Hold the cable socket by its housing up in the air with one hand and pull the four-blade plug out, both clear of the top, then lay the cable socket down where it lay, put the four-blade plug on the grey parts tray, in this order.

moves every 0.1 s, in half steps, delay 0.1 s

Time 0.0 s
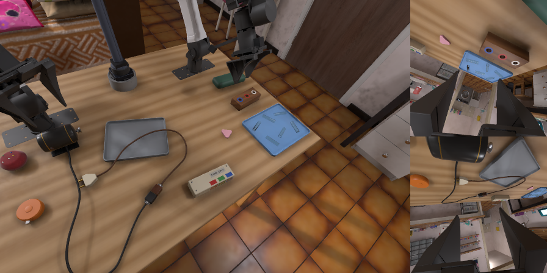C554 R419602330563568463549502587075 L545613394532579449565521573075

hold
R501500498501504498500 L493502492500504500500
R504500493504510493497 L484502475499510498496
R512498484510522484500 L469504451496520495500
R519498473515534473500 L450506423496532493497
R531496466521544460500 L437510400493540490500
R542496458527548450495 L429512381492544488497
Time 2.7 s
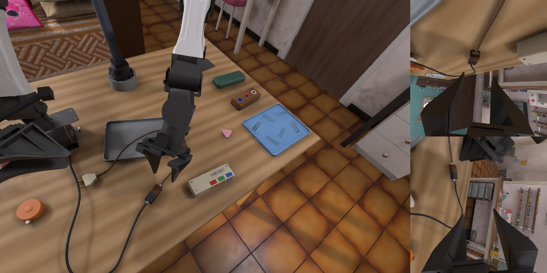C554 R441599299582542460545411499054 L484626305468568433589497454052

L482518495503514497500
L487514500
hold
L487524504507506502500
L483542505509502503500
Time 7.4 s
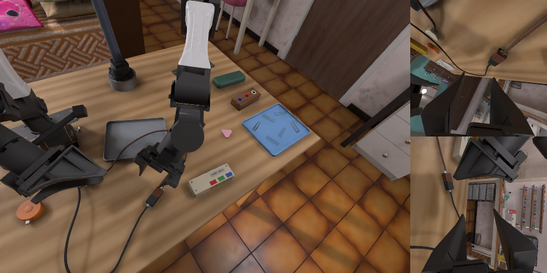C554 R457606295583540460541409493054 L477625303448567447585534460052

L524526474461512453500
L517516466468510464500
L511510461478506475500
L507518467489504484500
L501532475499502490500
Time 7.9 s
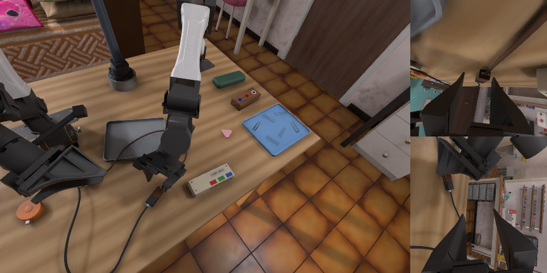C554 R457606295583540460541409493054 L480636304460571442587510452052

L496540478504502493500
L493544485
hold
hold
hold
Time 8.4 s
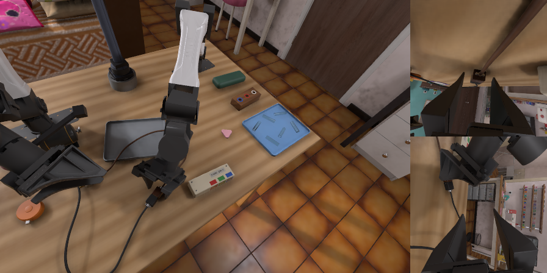C554 R457606295583540460541409493054 L481639300463572441588507452052

L498518499505502496485
L496520499505502496460
L496522501505502496460
L496524501505502496478
hold
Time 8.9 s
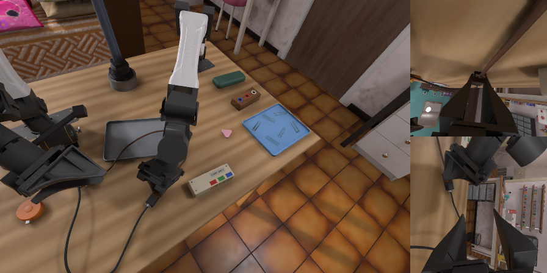C554 R457606295583540460541409493054 L481639300463572442588507452021

L497520503
L497506503506502498500
L497484503507500502500
L495450504507498508500
L492414500507496517500
L483390499509494531500
L473378502512490547500
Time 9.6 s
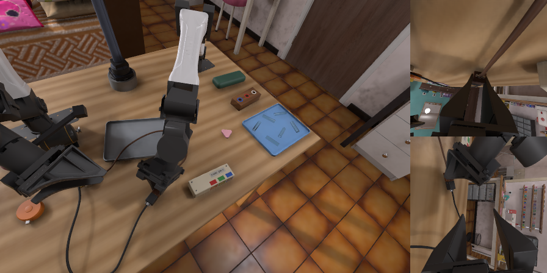C554 R457606295583540460541409493054 L481636300463573443588508453021

L471388502517488556500
L473412508522488558500
L474438512522490552500
L474460512521494544500
hold
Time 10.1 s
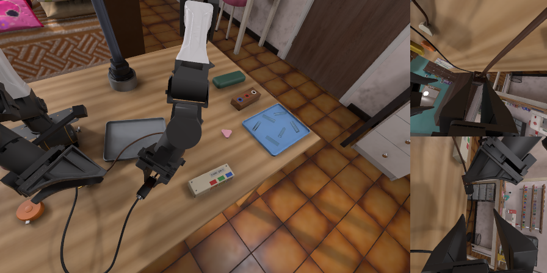C554 R457606295583540460541409493054 L478618299450565443586530459021

hold
hold
L490506503507500510500
L494506500
hold
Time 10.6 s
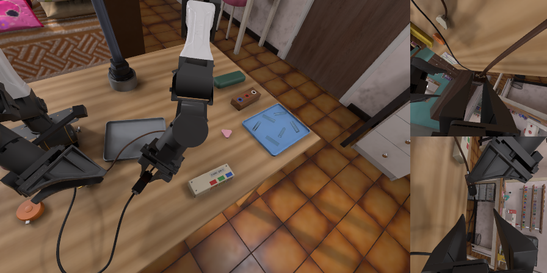C554 R457606295583540460541409493054 L476615301443563447582542462021

R502502501
R513510500
R527520498
R547534496500502500500
R563546494501504498500
R567548488501508496500
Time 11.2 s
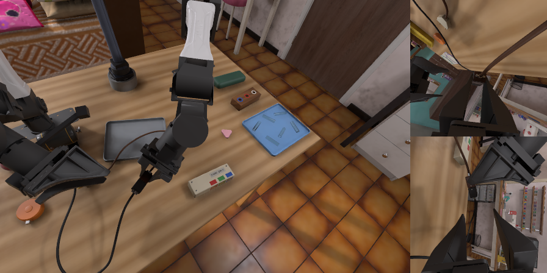C554 R460608296583540462541409493054 L476615301443563447582543462021

R566544484498512494500
R559536480498514492500
R553526480
R544518479497512490500
R536510481
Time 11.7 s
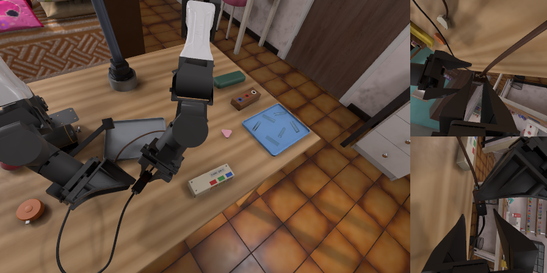C554 R471617296583541462541409491054 L476615301443563447582543462021

R528502481
hold
R515490487496506493500
hold
hold
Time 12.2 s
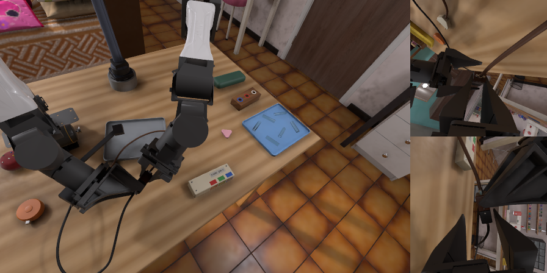C554 R474620294582540459539409490054 L476615301443563447582543462021

R512488492496504493500
R512486492496504493460
R512486492496504493460
R510490493496502495460
R508492493499502496473
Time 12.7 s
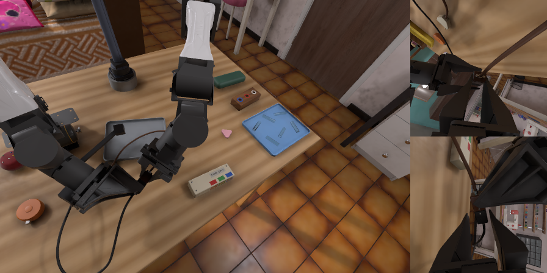C554 R475618294583537458537407491027 L476615301443563447582543462021

R505498494499502498500
hold
R503498491499504498500 L498504501504500505500
R494486464493516498500 L502514520516500506500
R482472434489528497500 L509524543528498504500
R473460410482540497500 L513530565541496504500
R465448389478550496500 L518536587553496503500
R453436370474560497500 L521542606563496502500
R440424349470570497500 L525546624574494503500
R427416332468580497500 L528550642582494503500
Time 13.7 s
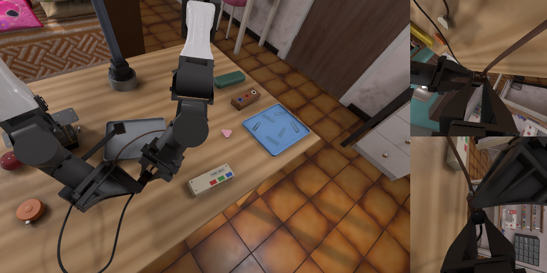C554 R475616292582535455535407492017 L476615302444564448583543463021

R413412315466588498500 L530558662592494502500
R400408298463598496500 L531564681603492503500
R387402283460608497500 L532568699611492502500
R372394269457616496500 L535570715620492502500
R367382271455616495500 L531566716620492504500
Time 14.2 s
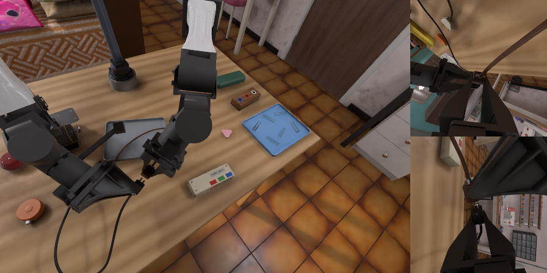C554 R471613283575534443536407491017 L479615308445571456583547471021

R417392368464572490500 L512534645
R467422445476534490500 L500518584
R504456493489504493500 L493510519514500504500
R537478533498480494500 L488504468489502503500
R559492566505462494500 L483496430467502502500
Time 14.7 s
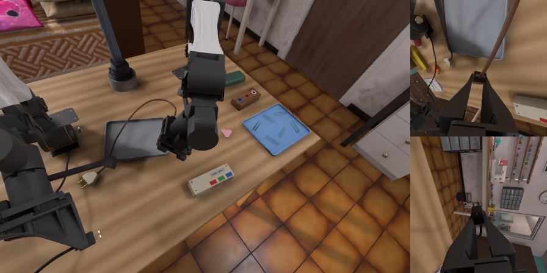C554 R458605263548525416533406491017 L482620329445582484584554492021

R576504594511448495500 L480486399451504502500
R582516615516438497500 L477474380440504501500
R574526622520438498500 L472464379436506502500
R554524603519448501500 L473466397446504501500
hold
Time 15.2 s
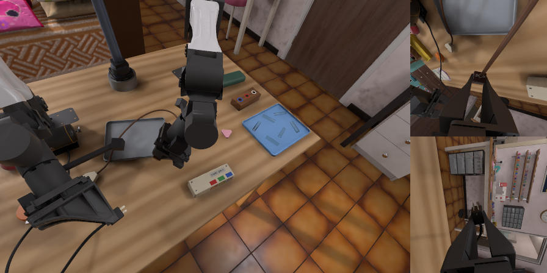C554 R470606276568528432533406494017 L479617316445576466583551478021

hold
hold
hold
hold
hold
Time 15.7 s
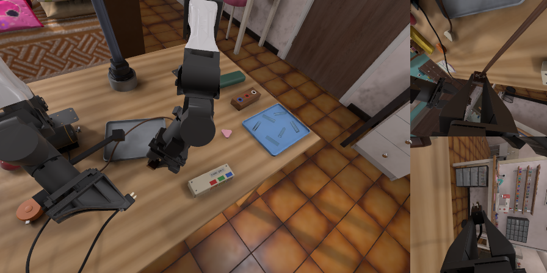C554 R472608281574531441534406493017 L478615310445572458583548472021

R495504526504492505500 L495504485491502497500
R489506539507490508500 L497516482485504492500
R476508559513486515500 L498532478478508484500
R463506580516482520500 L501548477472510477500
R451514602525478528500 L503548474464512469500
R444526619533474534500 L506532465454514466500
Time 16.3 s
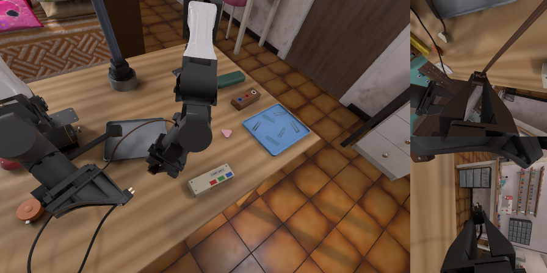C554 R471607285575535443537407491017 L478621309446573457584544470021

R446544639542470542500 L508514456445514464500
R451560657548468548500 L511504445441514463500
R467568670551466552500 L512504442441512463500
R485566674549466552500 L511514445448512465500
R504558666541470553500 L511520453462510472500
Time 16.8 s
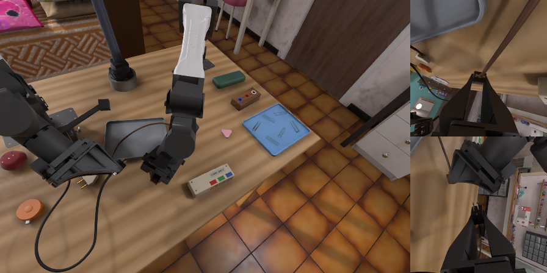C554 R463611304572557461555418481017 L479635307455574450587524458021

R514552652532474551500 L509520462477506478500
R520552630523482549500 L507522469487504485500
R519554605516490547500 L505534482497502490500
R513546578508496541500 L502536487502502493500
R509532552503500532500
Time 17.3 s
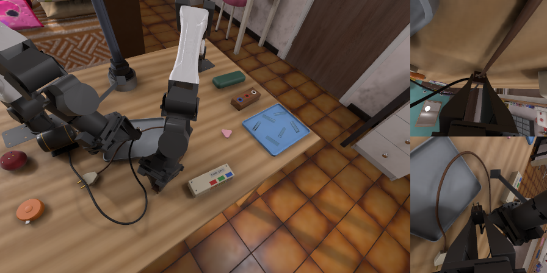C554 R467620333559580489578440483017 L480638303462572443588509453021

R507514525
R506504507
hold
hold
hold
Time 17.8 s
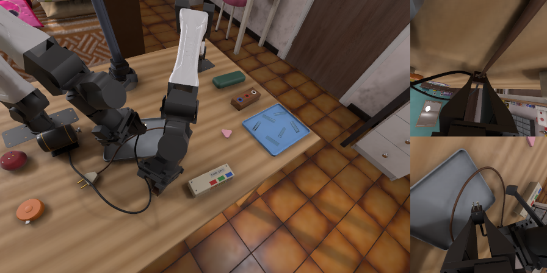C554 R468625340548587492586451484017 L480639302462572442588509453021

L500500500500500500500
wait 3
L500502500500500500517
hold
hold
L498502501
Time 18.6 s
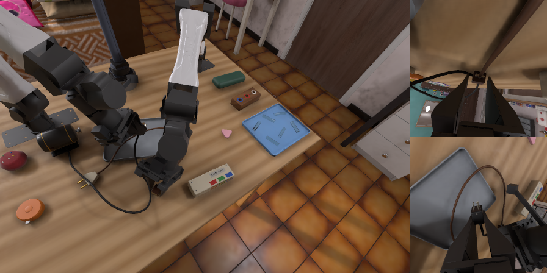C554 R468625340548587491586451483017 L480639302462572442588509453038

hold
R502504499499506504500 L501500502503500497500
R498520499500512508500 L503498503503502495500
R491544497502516512500 L511476507500498494500
R484568494503522516500 L522446510495494491506
R481586493503522516500 L541410513485484486500
R480592496502518514500 L566374518472472477504
